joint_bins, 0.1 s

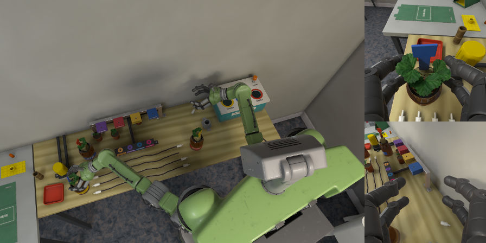R joints 15 -12 60 64 84 -97 61, 619 -129 279, 56 69 -47, 78 -63 0, 59, tips 19 -37 146, 18 37 147, -18 37 147, -18 -36 147. L joints 24 11 42 35 109 73 -40, 564 603 137, 13 81 -58, 99 -16 0, 57, tips 18 37 147, 18 -37 147, -18 -37 147, -18 37 147. Torso joints 779. Base. Camera -3 323 1446, 40 -25 -88, -49 -87 2

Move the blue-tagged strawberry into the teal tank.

128 128 128 128 128 128 128 118 128 128 128 128 128 128 128 128 128 128 128 128 128 129 128 128 128 128 128 115 128 128 128 128 128 128 128 128 128 128 128 128 128 128 128 128
